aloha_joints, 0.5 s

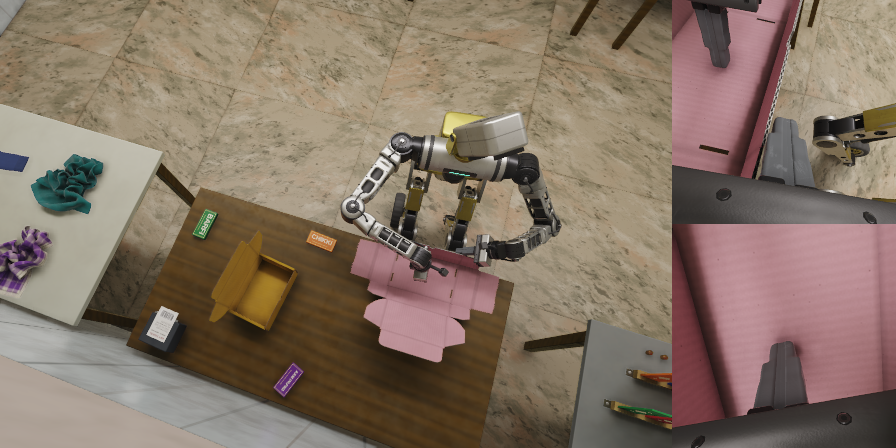R joints 87 28 -92 98 -89 77 -20, 435 -43 796, -1 19 -98, 100 -1 -1, 0. L joints 20 36 -19 129 84 -85 142, 337 71 842, 3 -78 -63, -100 2 -7, 0. Torso joints 280. Base. Camera 842 -202 2440, -31 -13 -94, -22 97 -6
[0.355, 0.631, -0.330, 2.249, 1.466, -1.477, 2.472, 0.00, 1.519, 0.495, -1.614, 1.717, -1.554, 1.336, -0.347, 0.00, 0.280, 0.000, 0.000, 0.000]

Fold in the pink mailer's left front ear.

[-0.272, 0.708, 0.106, 2.313, 1.668, -1.256, 1.793, 0.00, 1.492, 0.493, -1.634, 1.707, -1.559, 1.327, -0.357, 0.00, 0.279, 0.000, 0.000, 0.000]
